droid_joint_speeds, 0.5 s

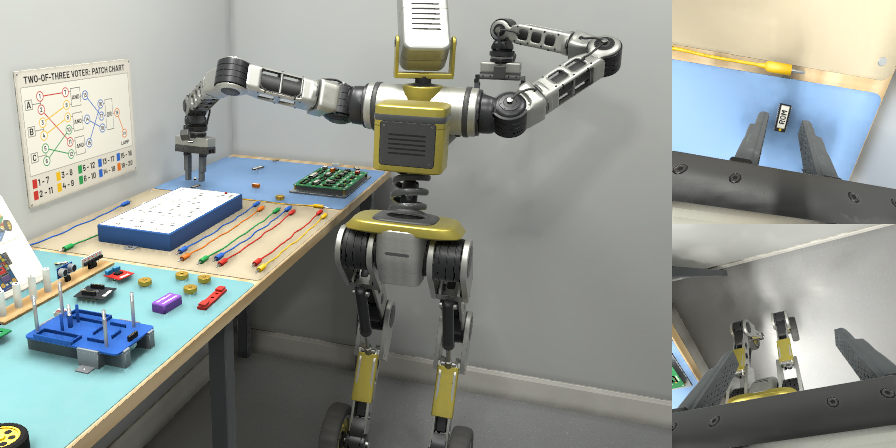R joints 133 49 -97 119 -53 99 -108, 309 -171 266, 0 -1 -100, 0 -100 1, 110. L joints 64 130 -95 89 -76 69 -49, 44 669 35, -8 1 -100, 8 100 0, 35. Torso joints 326. Base. Camera -1747 -332 536, 91 28 -30, 30 -95 2

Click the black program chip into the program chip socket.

[0.00, 0.00, 0.00, 0.00, 0.00, 0.00, 0.00, 0.00, 0.02, -0.04, -0.09, -0.01, -0.01, -0.08, 0.01, 0.78, 0.000, 0.000, 0.000, 0.000]
